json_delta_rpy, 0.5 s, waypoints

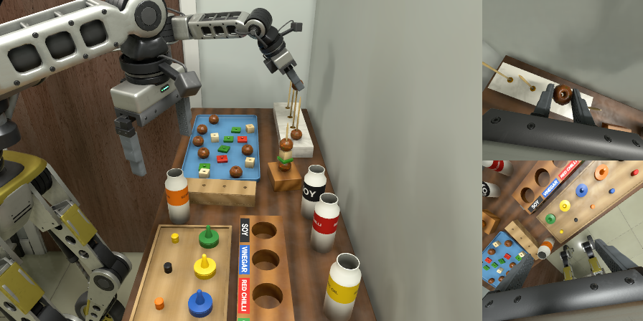R 497 -100 261, 1 9 -100, -24 -97 -9, 110. L 650 463 181, 53 23 -82, 41 -91 0, 31. Base. Camera 743 -558 551, -21 82 -53, 97 25 0

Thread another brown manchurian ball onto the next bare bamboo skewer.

{"right": {"position": {"x": 0.0, "y": 0.2, "z": -0.1}}, "left": {"position": {"x": -3.5, "y": 3.5, "z": -47.0}, "rotation": {"roll": 0.0, "pitch": 0.2, "yaw": 0.0}, "grip": 0.25}}
